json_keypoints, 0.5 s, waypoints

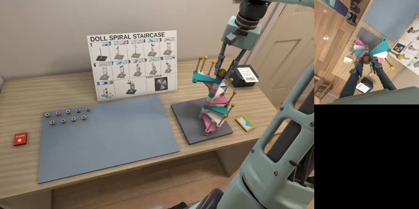R 416 -363 310, 0 0 -100, 81 59 0, 26. Base. Camera 62 152 770, 52 -37 -77, -47 -88 10
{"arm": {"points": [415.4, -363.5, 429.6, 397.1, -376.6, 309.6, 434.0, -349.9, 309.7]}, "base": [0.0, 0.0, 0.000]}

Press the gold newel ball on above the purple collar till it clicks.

{"arm": {"points": [415.2, -363.9, 436.6, 401.2, -373.9, 316.5, 429.6, -353.4, 316.6]}, "base": [-0.1, 0.0, 0.000]}
